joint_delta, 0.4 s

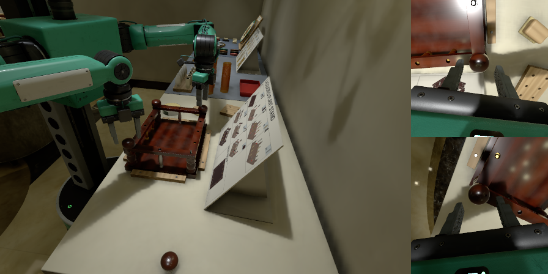R joints 103 54 -97 127 -81 88 109, 451 -218 136, 0 0 -100, 61 79 0, 56. L joints 96 33 -89 103 96 -93 -110, 560 111 142, 0 0 -100, 0 100 0, 53. Torso joints 536. Base. Camera 844 -609 514, -28 76 -58, 93 37 5

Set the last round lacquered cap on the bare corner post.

R459535503394466505066501 L511504504541512499915500 B500500500
